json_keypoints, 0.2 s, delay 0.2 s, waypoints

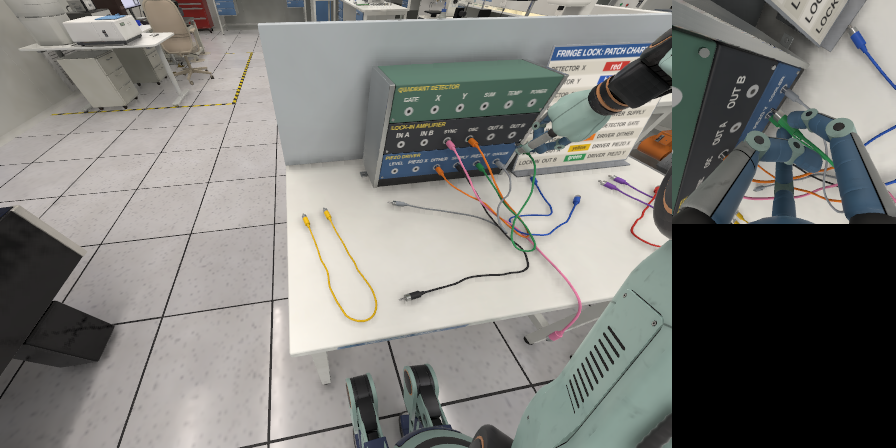R 522 -329 994, 53 0 -85, -85 -1 -53, 21, tips 0 29 108, 10 7 145, -12 7 146. Base. Head -9 49. Camera 96 198 1276, 65 -10 -75, -15 -99 0
{"arm": {"points": [459.2, -329.9, 1096.4, 539.7, -329.3, 1005.1, 504.9, -329.6, 983.6], "thumb": [0.0, 29.1, 108.2], "index": [10.4, 7.0, 144.9], "middle": [-11.8, 6.9, 145.6]}, "base": [0.0, 0.0, 0.000], "head": [-0.150, 0.851]}

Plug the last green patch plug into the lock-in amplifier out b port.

{"arm": {"points": [459.4, -330.4, 1096.2, 533.3, -329.5, 1000.7, 511.4, -329.8, 987.3], "thumb": [0.0, 29.3, 108.7], "index": [-6.1, 4.3, 136.0], "middle": [1.6, 6.1, 139.9]}, "base": [0.0, -0.1, 0.000], "head": [-0.153, 0.851]}
